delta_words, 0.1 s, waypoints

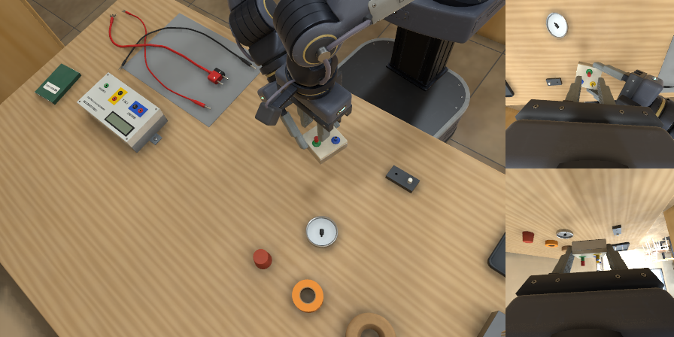R 8 632 374, 40 66 -63, 84 0 54, 60. L 5 574 350, 0 100 1, -65 0 76, 30. Camera 1519, -16 89 43, 98 17 0

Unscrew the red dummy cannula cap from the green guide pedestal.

R right 1 up 2 tipaway 0 close 10 L down 5 near 1 cw 1
